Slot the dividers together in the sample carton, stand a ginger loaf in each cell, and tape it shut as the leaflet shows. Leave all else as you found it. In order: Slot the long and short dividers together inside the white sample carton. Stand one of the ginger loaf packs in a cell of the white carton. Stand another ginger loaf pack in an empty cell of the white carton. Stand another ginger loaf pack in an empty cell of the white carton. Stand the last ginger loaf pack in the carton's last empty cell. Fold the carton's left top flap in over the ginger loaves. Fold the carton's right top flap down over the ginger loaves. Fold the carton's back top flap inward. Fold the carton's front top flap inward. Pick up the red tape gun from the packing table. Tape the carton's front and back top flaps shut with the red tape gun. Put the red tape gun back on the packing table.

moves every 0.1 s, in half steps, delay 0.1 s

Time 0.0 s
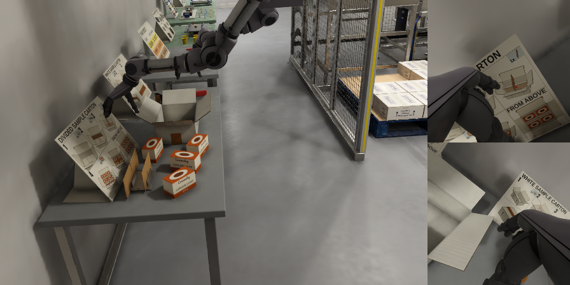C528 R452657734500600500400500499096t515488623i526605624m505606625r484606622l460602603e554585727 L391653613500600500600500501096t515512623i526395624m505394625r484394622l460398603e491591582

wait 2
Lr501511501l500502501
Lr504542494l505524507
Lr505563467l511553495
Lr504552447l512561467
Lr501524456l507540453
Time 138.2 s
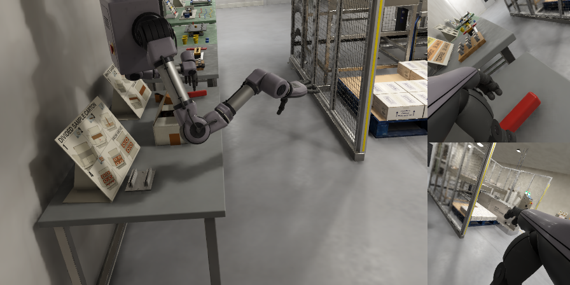C528 R566652608514588545576461552096t515462607i529633604m505633605r481633602l455624584e470647545 L454691792500600500500500400065t515492625i524413626m505411625r486412622l463411609e383640723

Lt500491500i499510500m500511500r501511500l502510500
Lt500496500i500502500m500502500r501506500l501505500
Lt500503500i500501500m500501500r500501500l500501500
Lt500501500i500502500m500502500r500501500l500501500
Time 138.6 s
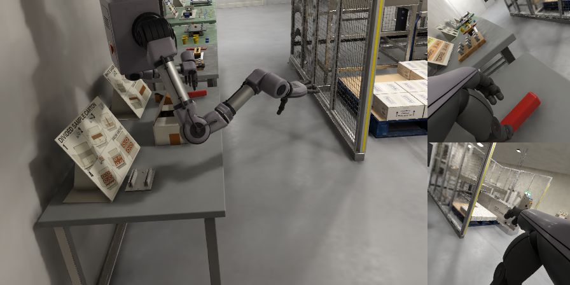C528 R566652608514588545576461552096t515462607i529633604m505633605r481633602l455624584e470647545 L454691792500600500500500400046t515483625i523422626m505421625r487423622l465422610e383640723

Lt500495499m500502500r500502500l500502500
Lt501480497i499509499m500505499
Lt500499500i500501500m500502500
Lt500504500
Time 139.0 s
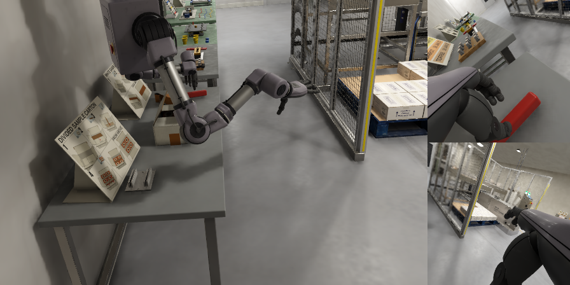C528 R566652608514588545576461552096t515462607i529633604m505633605r481633602l455624584e470647545 L454691792500600500500500400033t516474623i523428625m505424625r487424622l466423610e383640723

hold
hold
hold
L500526497
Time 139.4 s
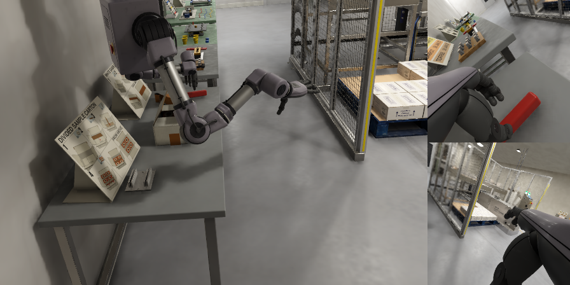C528 R566652608514588545576461552096t515462607i529633604m505633605r481633602l455624584e470647545 L454691792500600500500500400042t515482624i523425626m505424625r487424622l466423610e383640723

L501550496
L503556492500502500500
L504548495
L501542498
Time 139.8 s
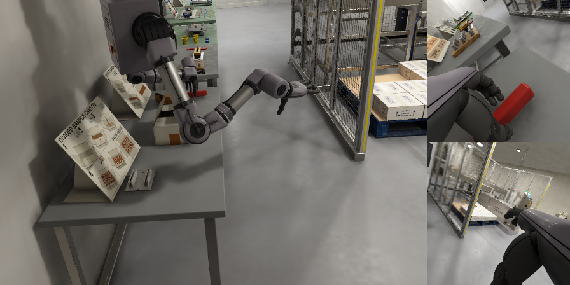C528 R566652608514588545576461552096t515462607i529633604m505633605r481633602l455624584e470647545 L454701791500600500499500400042t515482624i523425626m505424625r487424622l466423610e386644720

L500534500
L498520499
hold
hold
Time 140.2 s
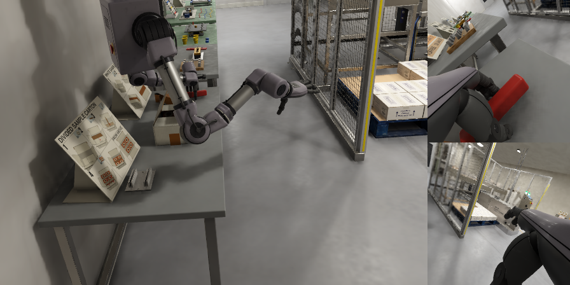C528 R566652609514588545576461552096t515462607i529633604m505633605r481633602l455624584e470647545 L454707791500600500499500400042t515482624i523425625m505425625r487424622l466423610e389646717

L500502500t500497500i500504500m500504500r500504500l501502500
Lt500494500i499507500m500507500r501507500l501506500
Lt500490500i499510500m500510500r501510500l502509500
Lt500489500i499506500m500505500r500505500l502510500
Lt500497500i499506500m500505500r500505500l501504500
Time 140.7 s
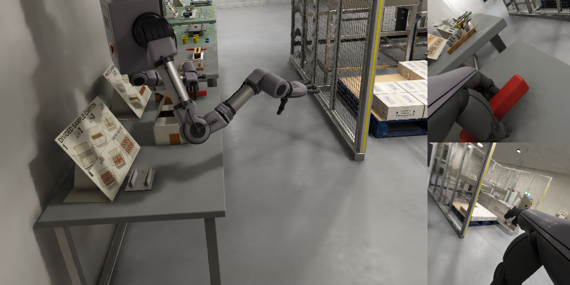C528 R566652609514588545576461552096t515462607i529633604m505633605r481633602l455624584e470647545 L454707791500600500499500400031t515477624i522431626m505431625r487431622l467429610e389646717

Lt500497500m500504500r500503500l501504500
Lt501490497i499507498m500504499r501506500l501505500
Lt502477492i499513495m500505497
Lt502475490i499514495m500505497
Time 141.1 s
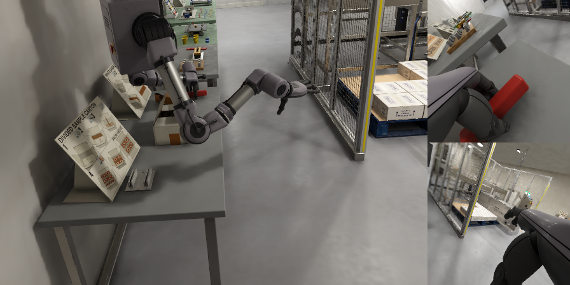C528 R566652609514588545576461552096t515462607i529633604m505633605r481633602l455624584e470647545 L454707791500600500499500400020t515471624i522436626m505437625r488437622l468436610e389646717

Lt501487496i499509497m500502499
Lt501488496i499511496
Li499512496
Lt501487496i499513496m500504499r500503500l500502500
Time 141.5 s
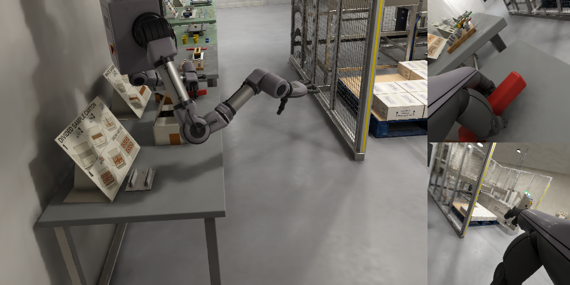C528 R566652609514588545576461552096t515462607i529633604m505633605r481633602l455624584e470647545 L454707791500600500500500400012t516465622i522437625m505439624r488440622l469439610e389646717

Lt502487496m500514493r501514494l503513496
Li499514494
Li499512495m500513492r501514493l502512496
Lt500490497m500512491r501513492l502512495
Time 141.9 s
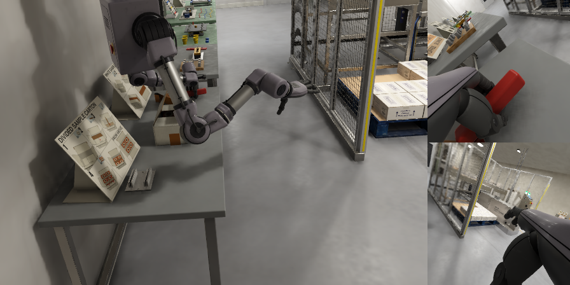C528 R566652608514588545576461552096t515462607i529633604m505633605r481633602l455624584e470647545 L454707791500600500500500400001t516463622i521444622m505449619r489449618l471447607e389646717

Lt499488496m500512491r501513492l502512494
Lt499488496m500511490r501512491l502511494
Li500504498m500511490r501511491l502511493
hold
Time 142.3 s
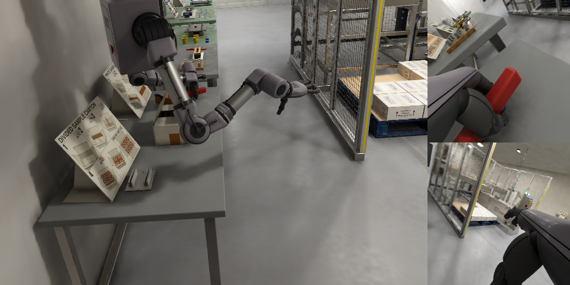C528 R566652608514588545576461552096t515462607i529633604m505633605r481633602l455624584e470647545 L454707791500600500499500400000t517464622i521448620m505459612r490460612l473458603e389646717

hold
hold
Li500503499m500499497r500498498l499497499
Li500506497m500497498r500495500l499494501
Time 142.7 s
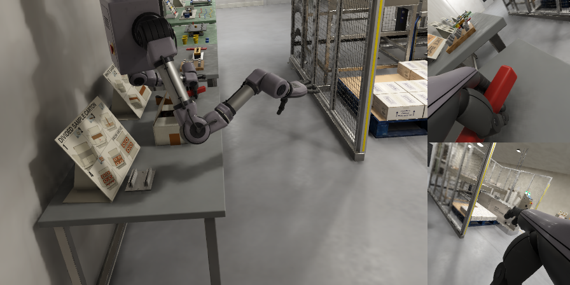C528 R566652608514588545576461552096t515462607i529633604m505633605r481633602l455624584e470647545 L454707791500600500499500400000t518463622i521449619m505463609r490464608l474462600e389646717

L500498500i499508496m500496499r499493501l499494500
Li499510494m500499496r500496499
Lt499492497i499511494m500503494r500500497l500502497
Li499511494m500507491r500506493l501508494
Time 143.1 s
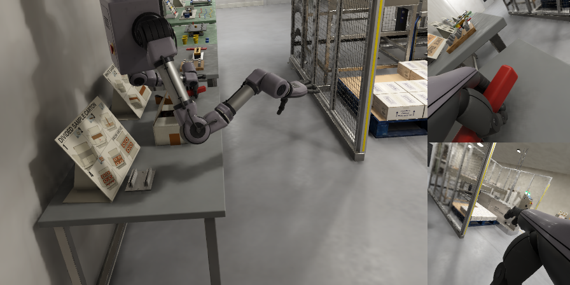C528 R566652608514588545576461552096t515462607i529633604m505633605r481633602l455624584e470647545 L454707791500600500500500400000t517461621i521449619m505458608r489458609l472456600e389646717

hold
Lt499508500i500499500m500504499r501508493l502508493
Lt497521501m500503502r501508493l502509492
Lt496523501r501508493l502508492
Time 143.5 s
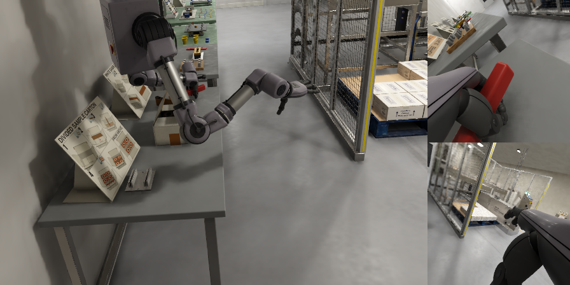C528 R566652609514588545576461552096t515462607i529633604m505633605r481633602l455624584e470647545 L454707791500600500499500400000t516463621i521453617m505463603r490463602l474462595e389646717

L500498500t496521501m500499502l501506494
Lt497514500m500498500r500500499l500502499
Lr500495504l499497504
Lt500501500r499492506l498492508
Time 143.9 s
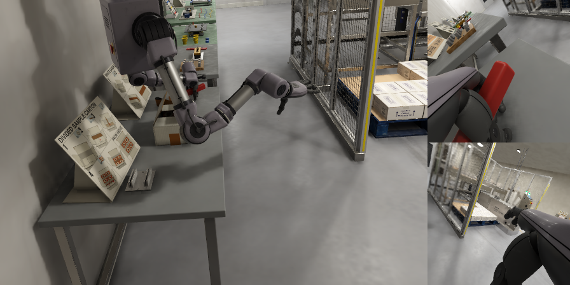C528 R566652608514588545576461552096t515462607i529633604m505633605r481633602l455624584e470647545 L454707791500600500499500400016t512489623i521451618m505464606r490470597l475468589e388646717

hold
Lt503487500r500498501l499497501
Lt502488500r500502498l500501498
Lr500504496
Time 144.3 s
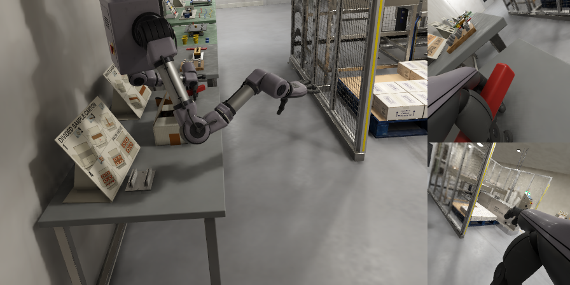C528 R566652608514588545576461552096t515462607i529633604m505633605r481633602l455624584e470647545 L454707791500600500499500400016t512488623i521451618m505463605r490462604l473461596e388646717

Lr500506494l500502499
Lr500506494
hold
Li499512492m500507490r500508489l501507492
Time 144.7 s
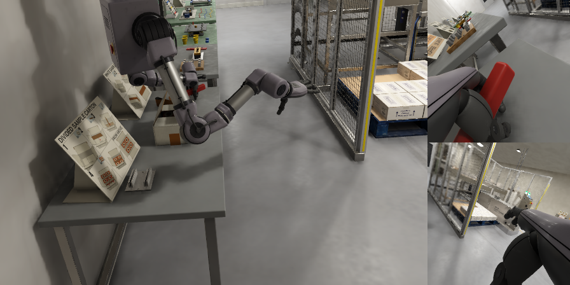C528 R566652608514588545576461552096t515462607i529633604m505633605r481633602l455624584e470647545 L454707791500600500499500400007t514479623i521451618m505463605r490467599l474464594e389646717

Lt500500499m500508489l501508491
Lt500501500i499512492m500508489l501507491
Lt500502501i499508492m500506489l501507491
Lt499502501i500506493m500506488l501506491
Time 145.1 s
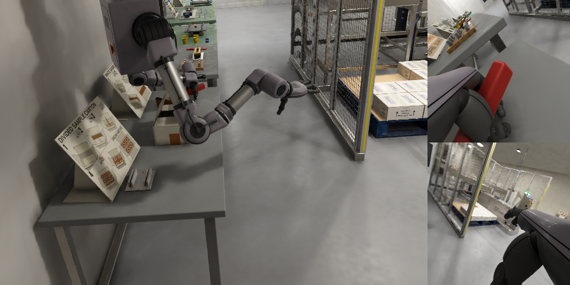C528 R566652608514588545576461552096t515462607i529633604m505633605r481633602l455624584e470647545 L454707791500600500499500400000t514480622i520463610m505470596r490471595l475470587e388646717

Lt499499501i500504494m500506488r500504493l501506491
Lt499495500i500503495m500506488l501506490
Lt500488499i500503494
hold
